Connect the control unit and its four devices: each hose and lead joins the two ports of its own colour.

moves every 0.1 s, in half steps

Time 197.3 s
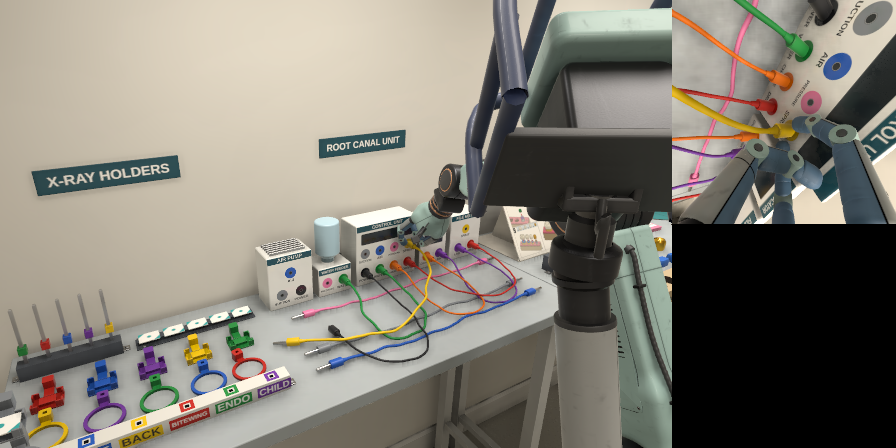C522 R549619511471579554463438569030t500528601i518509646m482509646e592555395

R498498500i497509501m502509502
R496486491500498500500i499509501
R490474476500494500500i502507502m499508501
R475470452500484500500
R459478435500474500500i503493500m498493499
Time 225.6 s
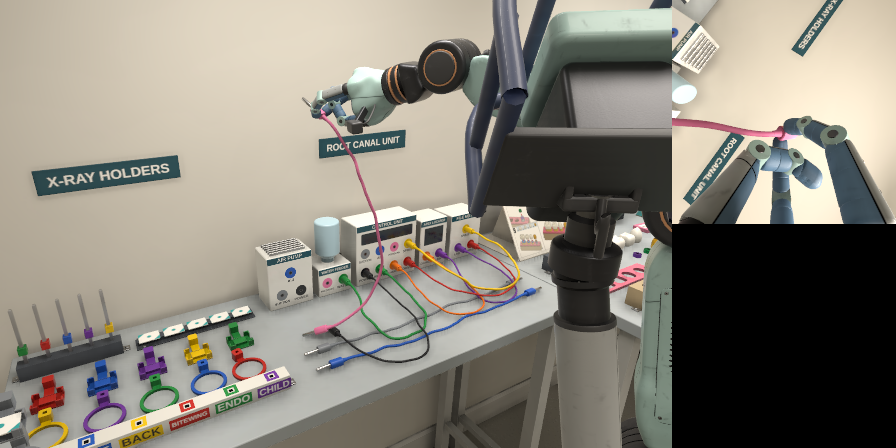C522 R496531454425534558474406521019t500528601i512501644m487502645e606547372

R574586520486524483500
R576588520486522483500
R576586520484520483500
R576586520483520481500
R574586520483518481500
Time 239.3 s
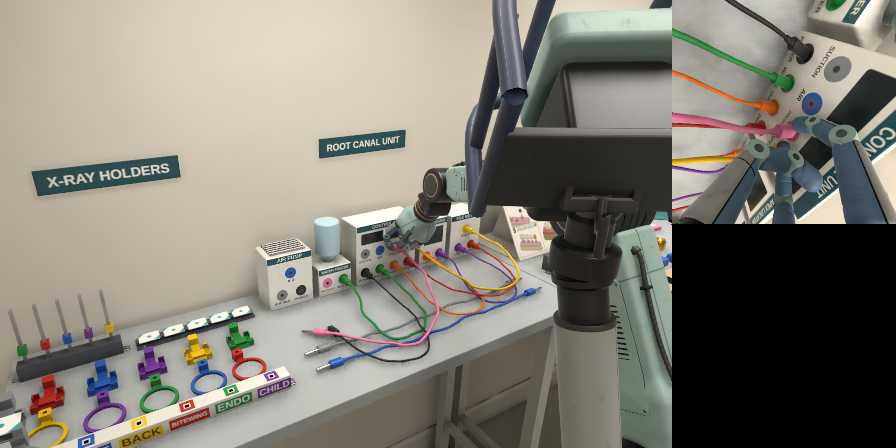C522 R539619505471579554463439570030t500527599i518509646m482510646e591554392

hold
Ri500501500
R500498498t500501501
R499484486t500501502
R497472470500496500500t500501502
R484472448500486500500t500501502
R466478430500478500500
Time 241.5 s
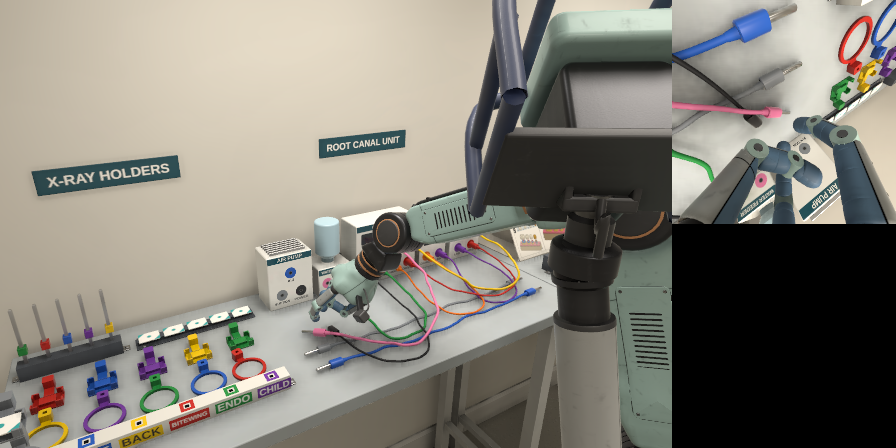C522 R493629443444580522426440530031t500528602i518510646m482510646e594550380

hold
hold
hold
hold
R500510502500494500500
R501520504500486500500
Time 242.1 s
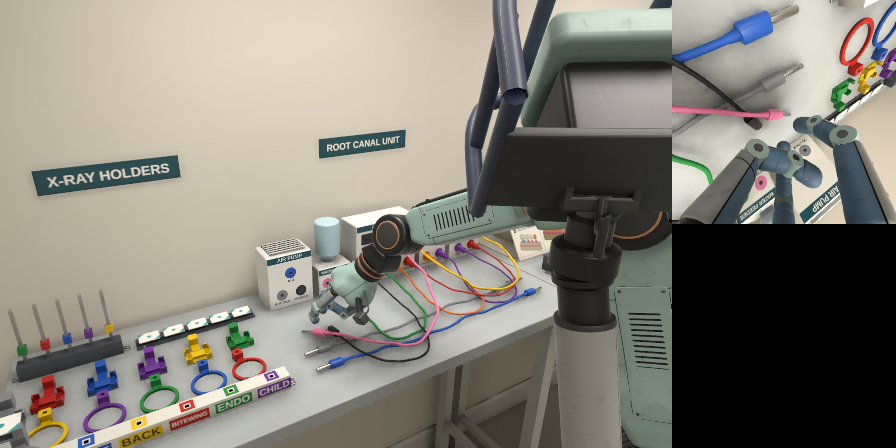C522 R493630443444580522426440529031t500528602i518510646m482510646e593550380

R501528506500484500500
R501532504500488500500
R500534502498492500500
R500530500
R500520500500500500500
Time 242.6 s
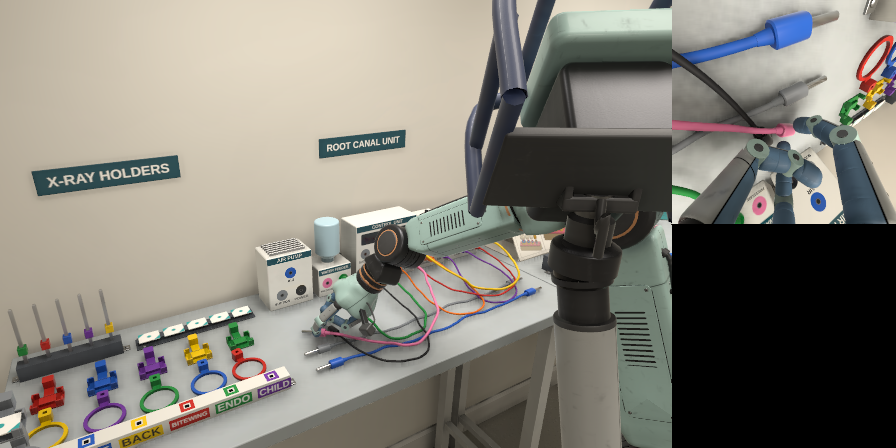C522 R493639444442580515423440522031t500528602i518510646m482510646e590551383

R502512500
R500508500
hold
hold
hold
Ri491495500m510495500
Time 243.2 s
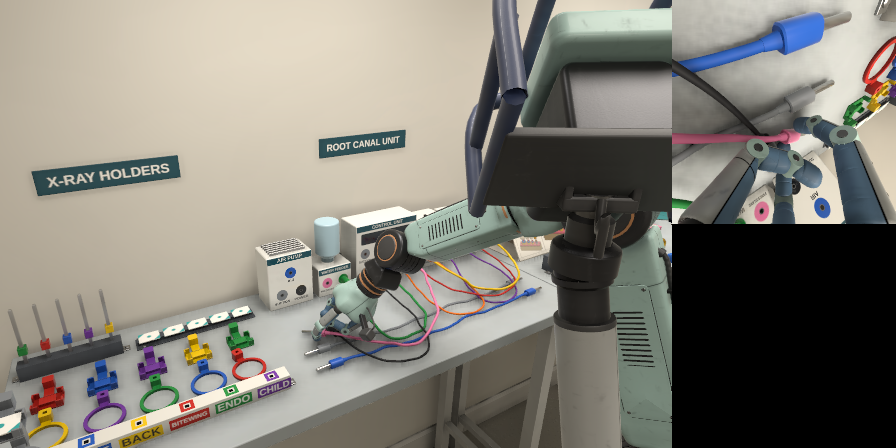C522 R493641444442580516423440522031t500528602i518510646m482510646e589552384

Ri484491494m516492494
Ri483490493m517491493
Ri480490488m520490488
Ri480492488m520492488
Rm520494488
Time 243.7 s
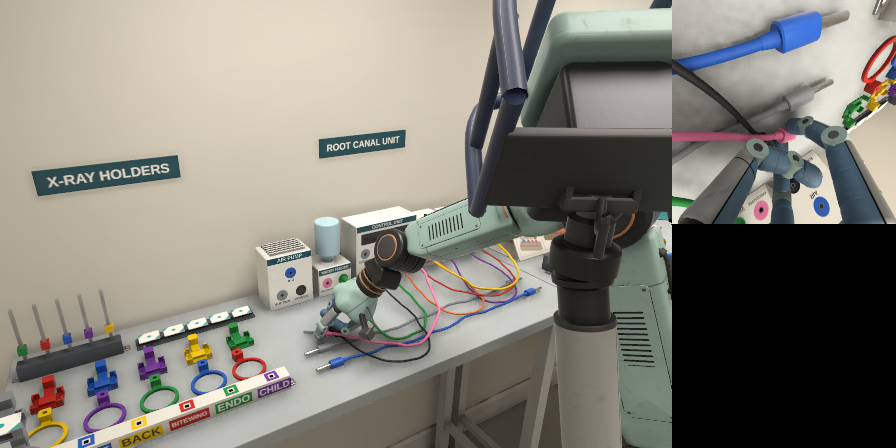C522 R493640444442580516423440522021t500528602i513503646m487503646e589552384

Ri481496489m520496489
hold
Ri481496490
hold
hold
R502494500
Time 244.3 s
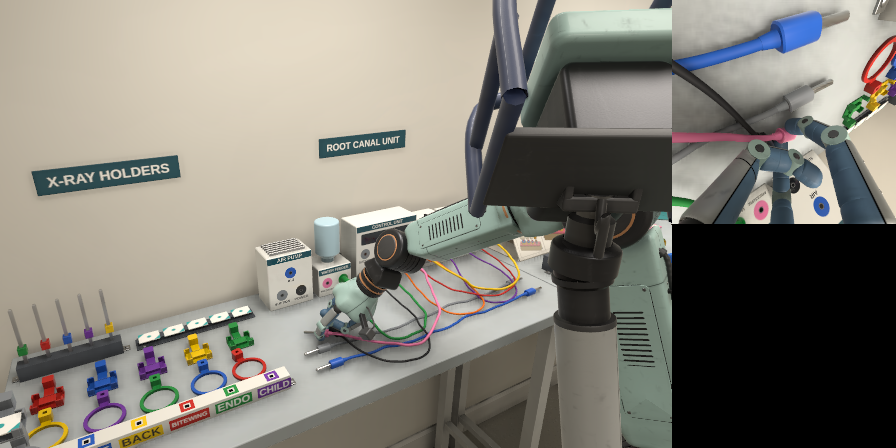C522 R493640444442580516423440522020t500528602i513502645m487502645e589551383

R502484502
R506468507500506500500
R509456514500512500500
R513452524500524500500
R518458535502536498500
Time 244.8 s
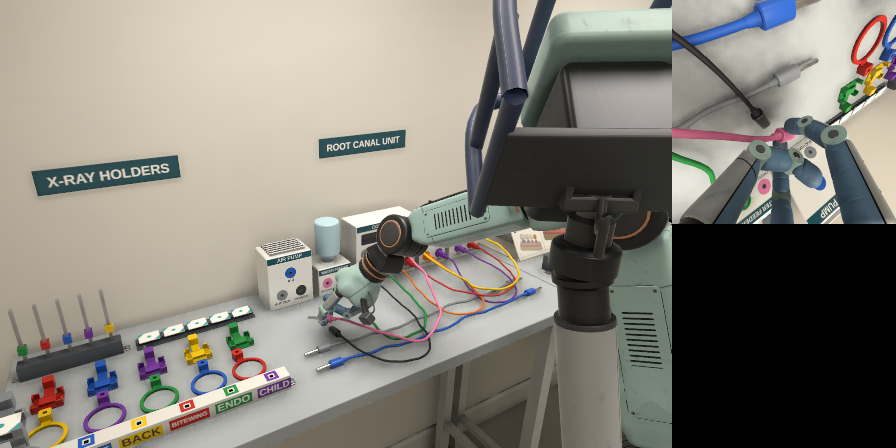C522 R495632447444580521426440529020t500528602i513502645m487502645e592550381

R522466542502544498500
R523474548500550498500
R522482551500552500500
R520488551500552500500
R517492549500548500500
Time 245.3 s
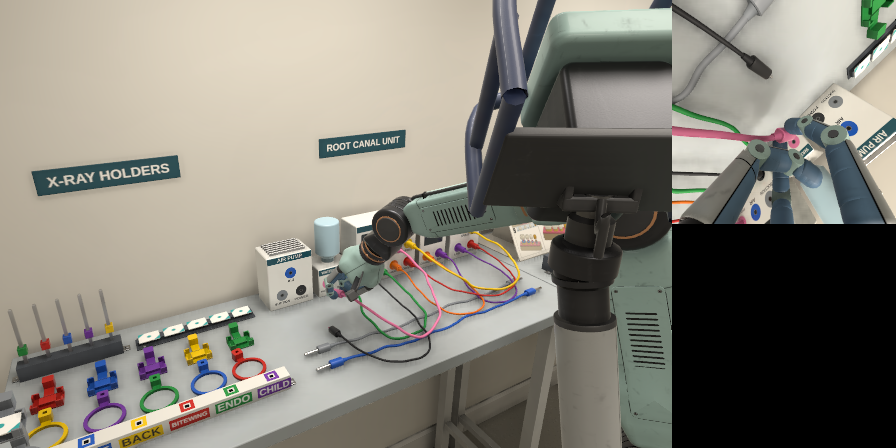C522 R501625460459581543445441559020t500528602i513502645m487502645e592550381

R514498544500542500500
R510502535500532500500
R504502528500524500500
R500504520
R499504513502504498500
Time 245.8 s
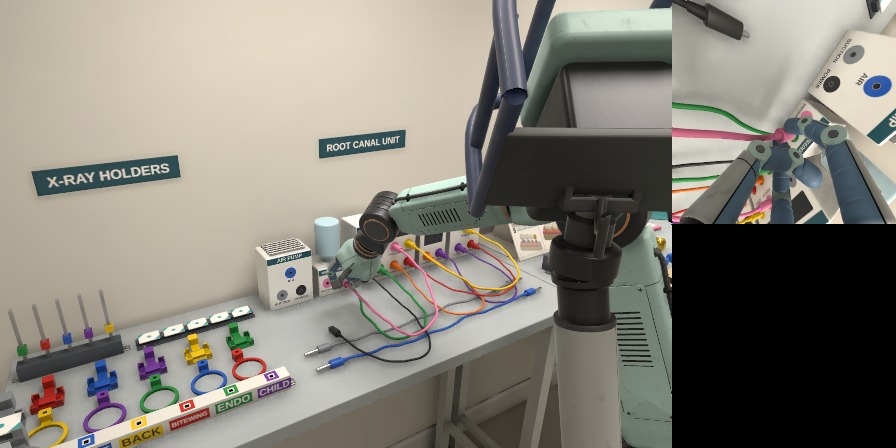C522 R504626469472581551462441572020t500528602i513502645m487502645e588552384

R499504506
R498502502
hold
hold
hold
R495510503503500503500
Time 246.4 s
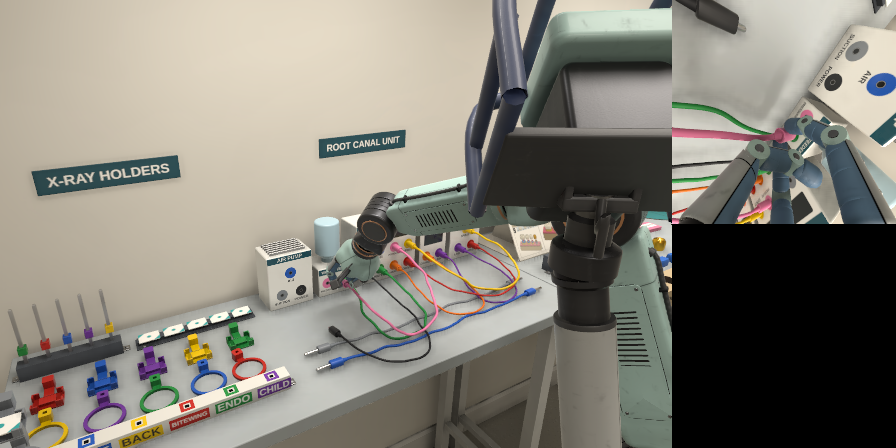C522 R503626470473581552462441571020t500528602i513502645m487502645e587553385

R490520508507498505500
R486530511514496507500
R486530511517496511500
R488524509516496509500
R490516508512496506500
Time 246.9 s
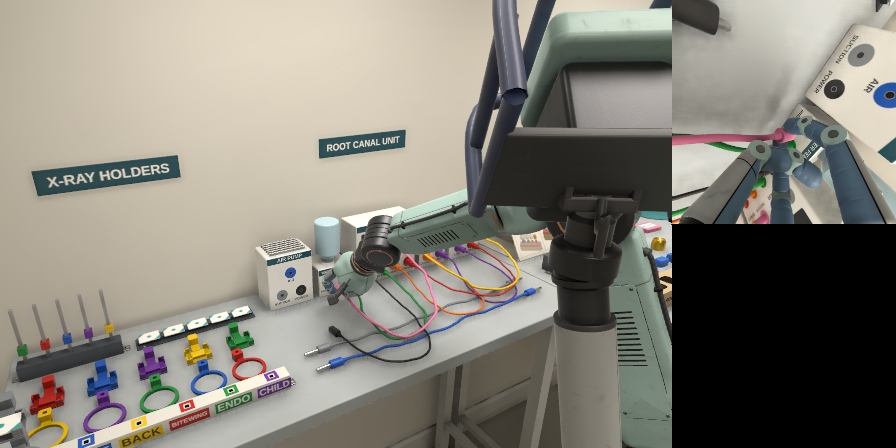C522 R500632473466572560464431563020t500528602i513502645m487502645e585553386

R494512508505498505500
R497508507
hold
R498500502
hold
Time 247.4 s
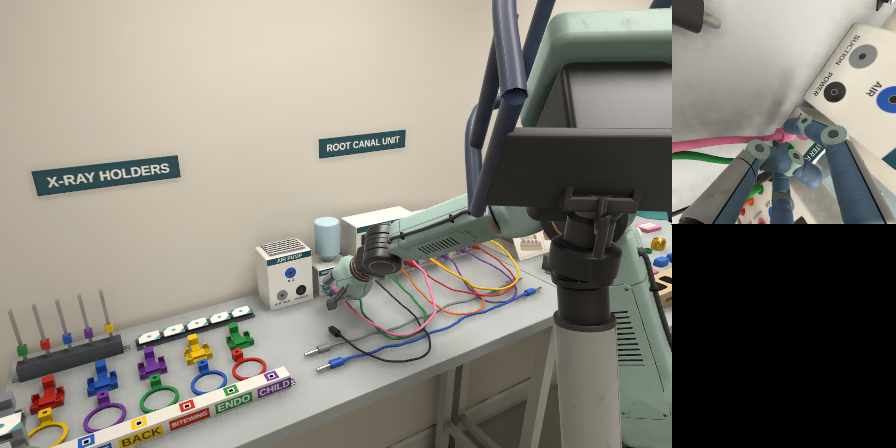C522 R499634474464570561465429561020t500528602i513502645m487502645e584554387

R500500500
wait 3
R500500502
R499500504
R497500507
R496500509
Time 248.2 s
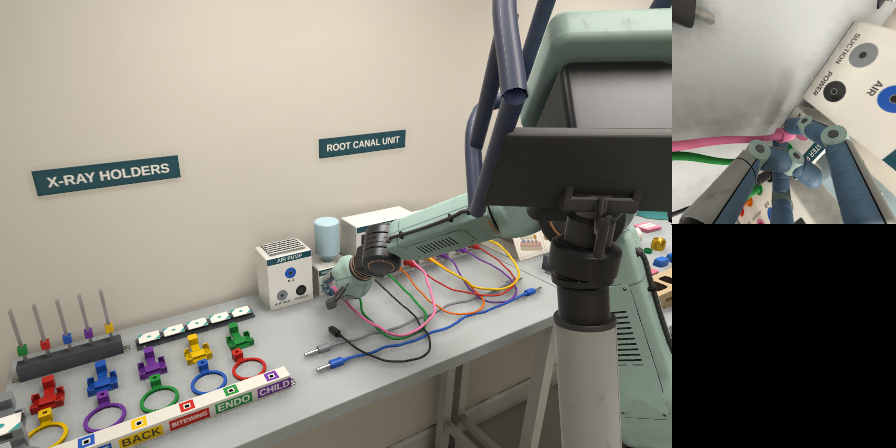C522 R499634475464570561465429561020t500528602i513502645m487502645e584554387

R494500512
R492502512
R494502512
R496500509
hold
